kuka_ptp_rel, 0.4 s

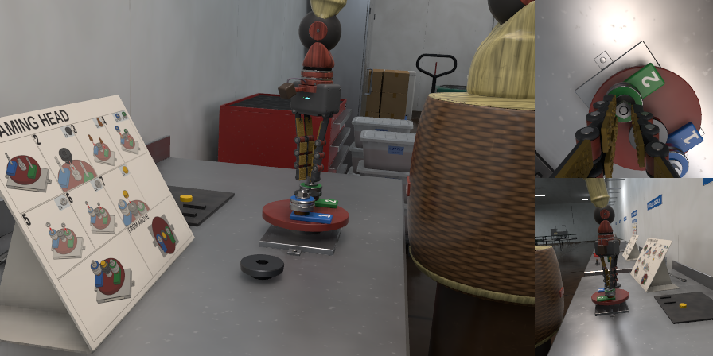R joints -2 10 45 114 0 11 126, 398 12 120, 0 0 -100, -83 56 0, 15. Torso joints 410. Camera 264 1150 373, 19 -95 -23, -98 -20 5

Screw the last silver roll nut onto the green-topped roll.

PTP_REL {A1 0.17, A2 0.17, A3 -0.27, A4 -0.22, A5 -0.92, A6 0.70, A7 36.00}
GRIP(25.6)
